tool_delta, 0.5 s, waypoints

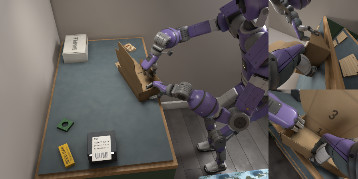R 100 874 1032, 19 98 4, -89 19 -42, 0, tips 15 34 123, 20 45 123, 4 47 122, -11 46 120. L 88 893 891, -60 80 2, 40 32 -86, 4, tips 15 -35 122, 21 -53 125, 3 -56 126, -13 -60 123. Base. Camera 1796, 0 69 72, 100 0 0

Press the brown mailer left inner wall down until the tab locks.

R497500517502499500501t506540479i499482490m501495497r500498499 L501508519485484510496t502486496i500510496m501507497r500506498
